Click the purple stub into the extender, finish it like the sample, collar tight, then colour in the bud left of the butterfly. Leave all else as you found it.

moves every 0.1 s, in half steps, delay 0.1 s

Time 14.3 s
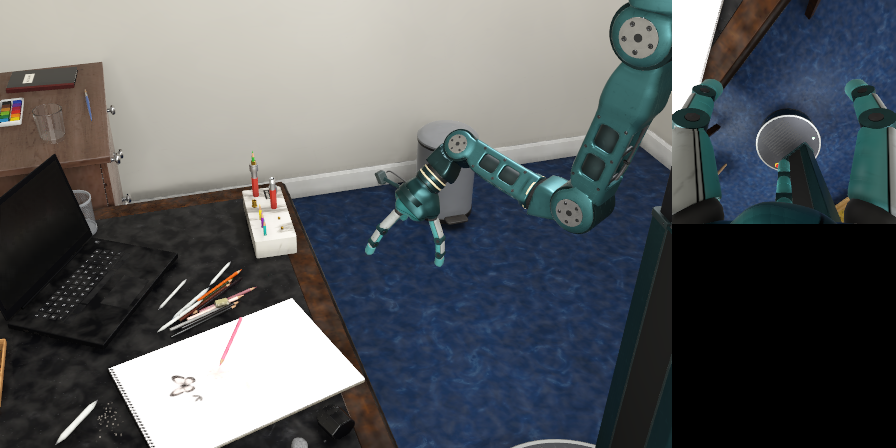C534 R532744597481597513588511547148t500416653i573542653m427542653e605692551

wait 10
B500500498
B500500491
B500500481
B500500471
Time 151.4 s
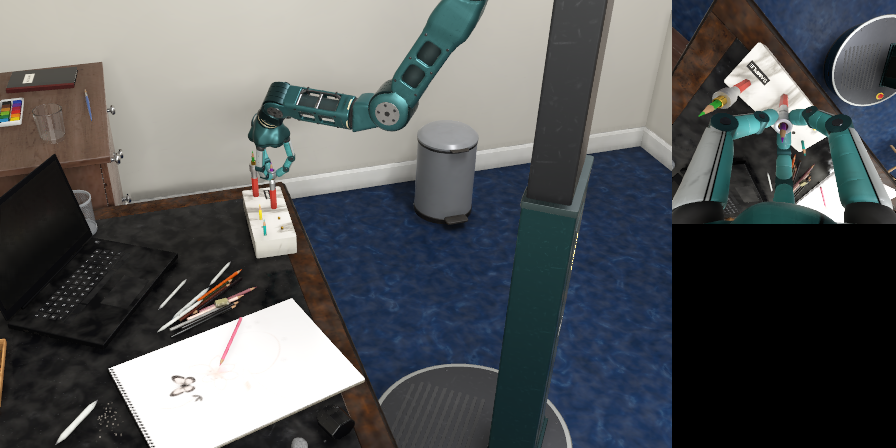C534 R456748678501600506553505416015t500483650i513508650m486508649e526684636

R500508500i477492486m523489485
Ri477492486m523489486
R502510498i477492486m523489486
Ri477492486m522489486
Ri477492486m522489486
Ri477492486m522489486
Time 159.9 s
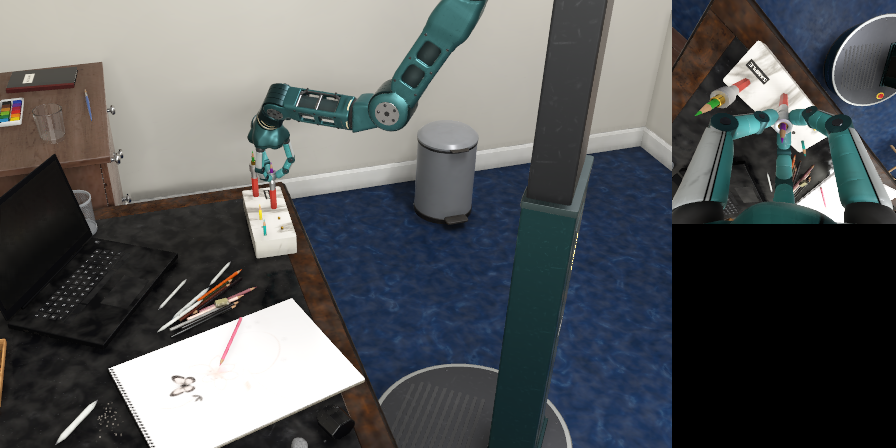C534 R456749677501600506553505416015t500483650i513508650m486508650e526684636

Ri476492485m523489485
Ri476492486m523489485
R500502502i476492486m523489485
Ri476492486m523489485
R500502500i476492486m523489485
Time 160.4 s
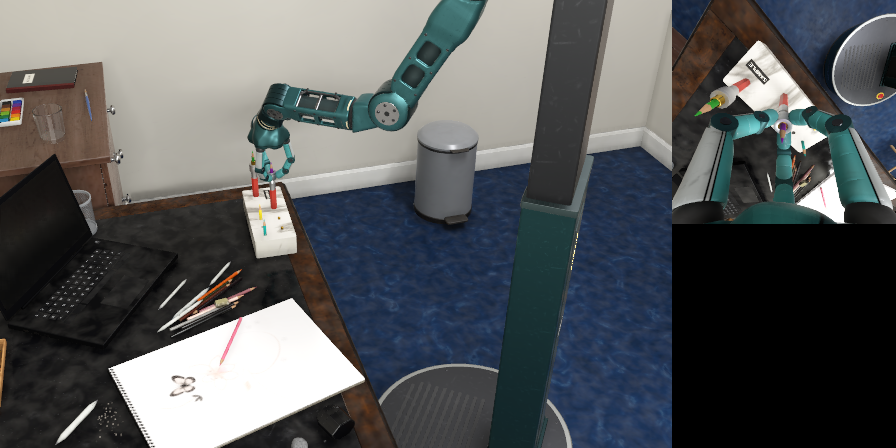C534 R456749678501600506553505416015t500483650i513508650m486508650e526684636

R500504500i476492485m523489485
R500506500i476492485m523489485
Ri476492486m523489485
Ri476492486m523489485
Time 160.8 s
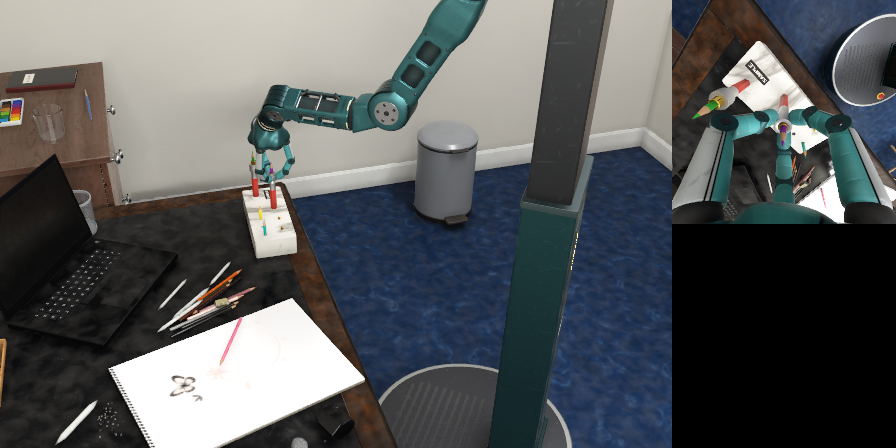C534 R456750678501600506553505416015t500483650i513508650m486508650e526684636

Ri476492486m523489485
Ri476492485m523489485
Ri476492485m523489485
Ri476492485m523489485
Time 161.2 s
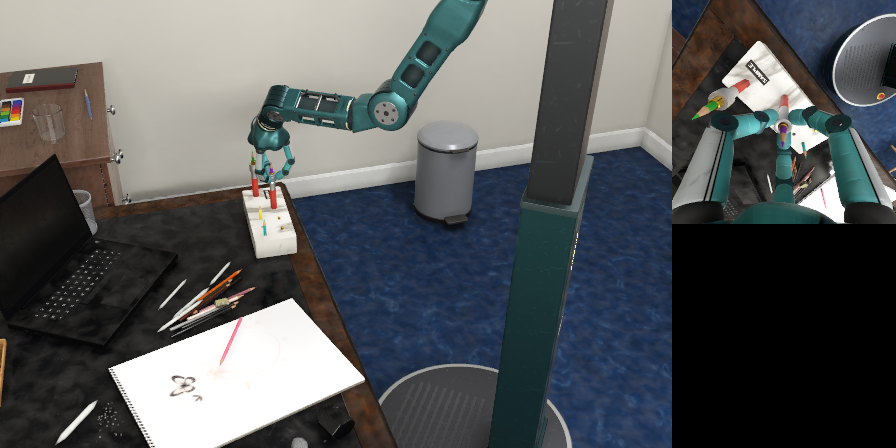C534 R456750678501600506553505416015t500483650i513508650m486508650e526684636

Ri476492486m523489485
R500502500i476492486m523489485
R500504500i476492485m523489485
R500504500i476492485m523489485
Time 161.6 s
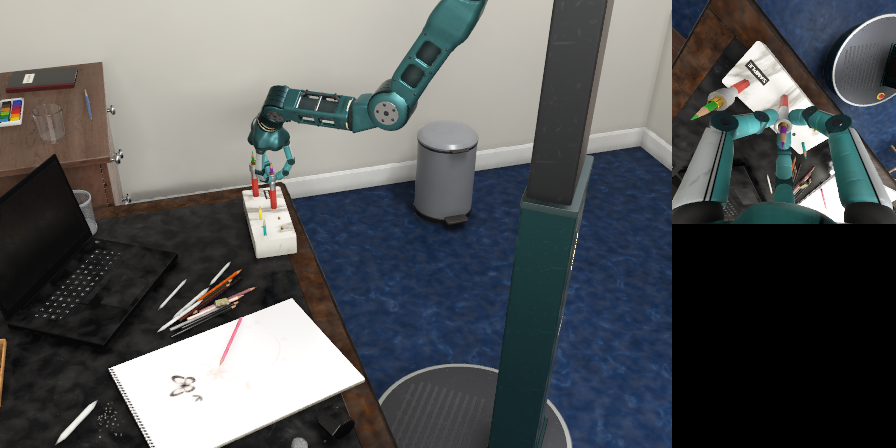C534 R456750678502600506553505416015t500483650i513508650m486508650e526684636

R500502500500514500500i476492485m523489485
R500502500500534500500i476492485m523489485
R500502500500556500500i476492486m523489485
R498502500500574500500i476492486m523489485
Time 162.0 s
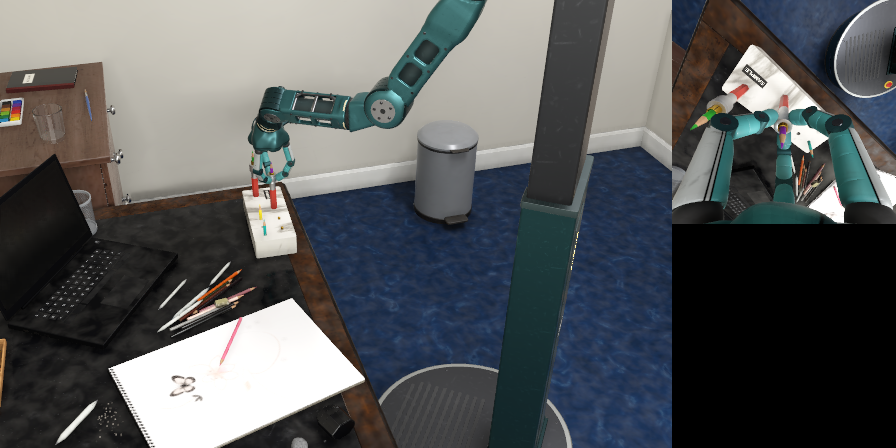C534 R456750678502600506538505408015t500483650i513508650m486508650e524683636

R498502500500582500500i476492485m523489485
R498502500500584500500i476492485m523489485
R498502502498574498500i476492485m523489485
R498502502498558498500t500516492i479491487m521490487
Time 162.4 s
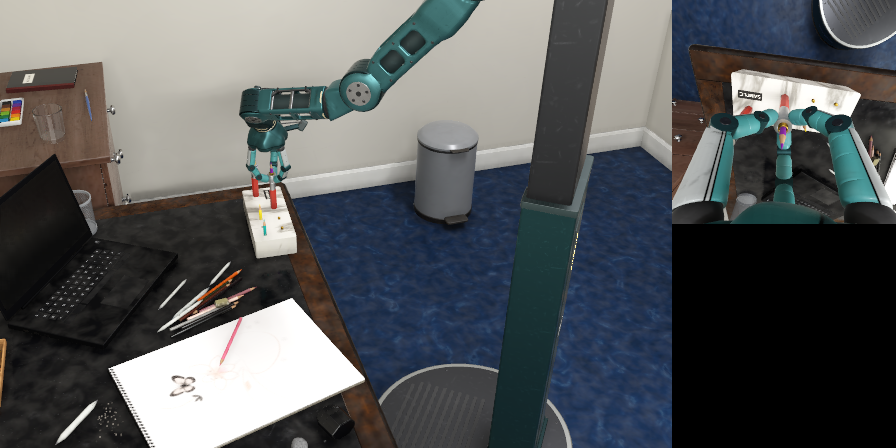C534 R456750677504600504486505401015t500483650i513508650m486508649e511674639

R500500502500536500500t500507497i490496495m510495495
Rt500499500i500500501m500500501
Rt500499500i501500500m499500500
Rt500498500i501501500m499501500
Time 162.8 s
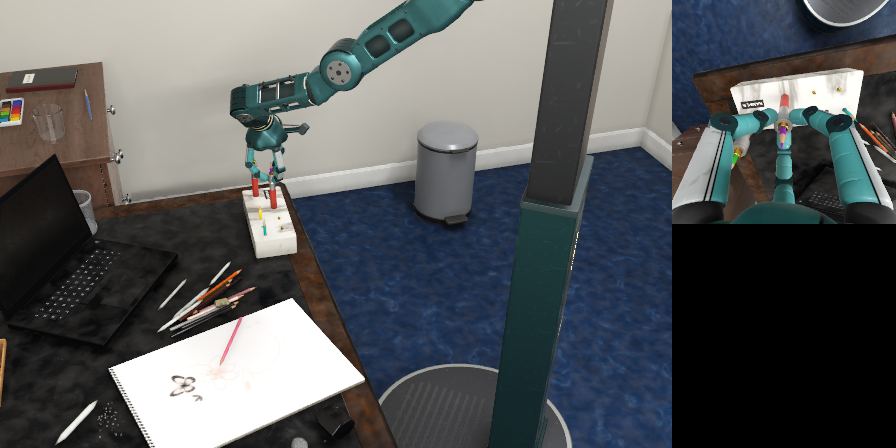C534 R456750678506600502458505409017t500482650i514508650m486508650e501664642

Ri501501499m498501499
R500502500t500498500i502501500
Ri502501500m498501500
Rt500499500
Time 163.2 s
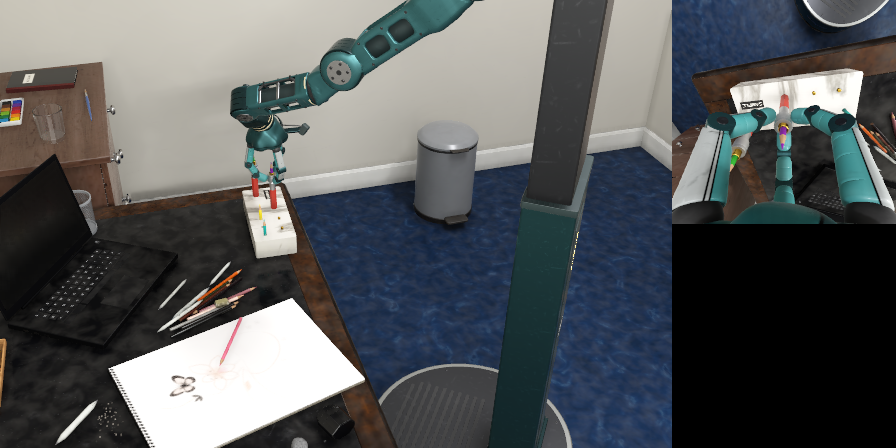C534 R456751678506600502458504409022t500480650i516509650m483510650e501664642

Rt500498501i503502501m497501501
Rt500497501i504502501m496502502
R500500500500498500500t500496502i504503502m496502502
R500500500498494500500t500496501i504502501
R500500502495482503500m498501501
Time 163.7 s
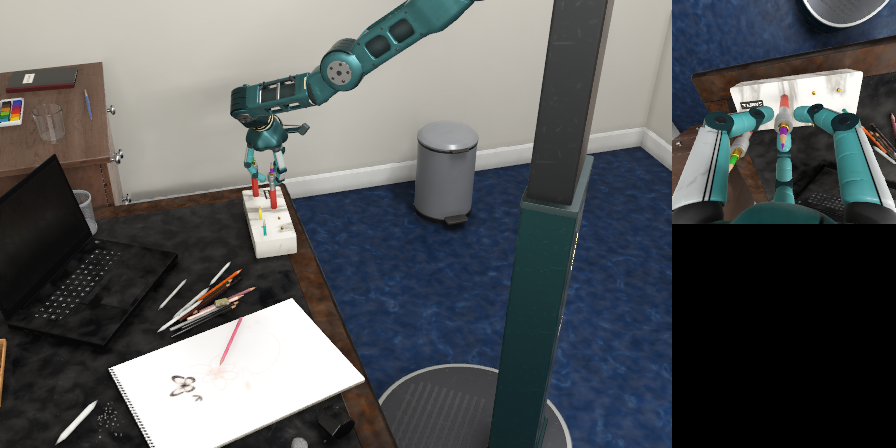C534 R456751678506600502459504409028t500477651i519511651m480511651e501664642

R502500502491470504500
R502500500487452506500
R500500500482436507500m499501500
R502500502481428504500
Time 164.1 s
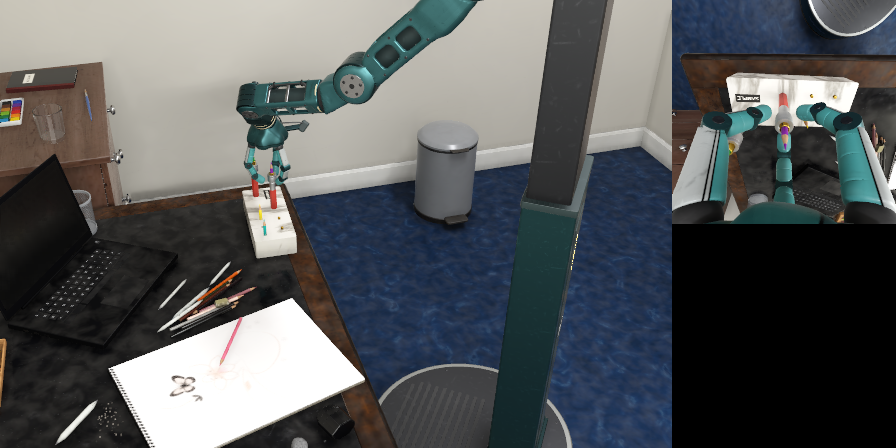C534 R456751678503600497481497402034t500474652i522513652m478513652e510672641

R499500504479428502500m501500500
R499500504482438500500t500506500i495497500m506497500
R499500504486450499500t500511500i491495500m510494500
R500500502492468500500t500509500i493496500m507496500
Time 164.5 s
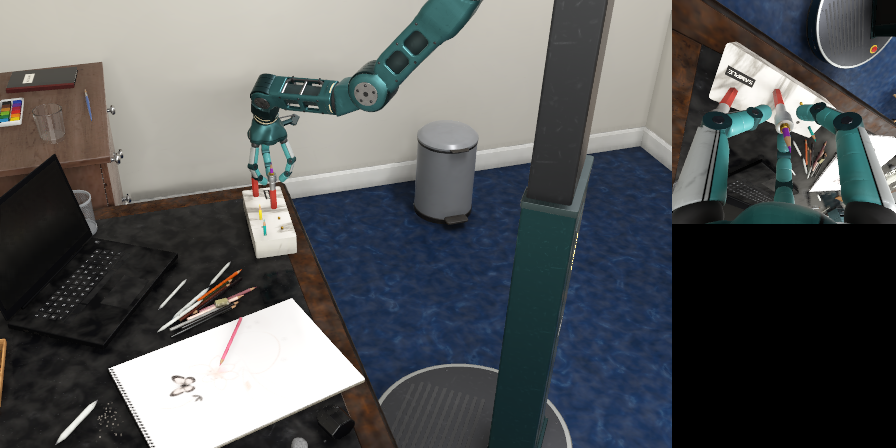C534 R456750678506599484531483407033t500475652i522513652m479512652e516676643

Rt500506498i491495497m509495496
Rt500512493i483490490m518490489
Rt500519489i476486484m525486483
hold
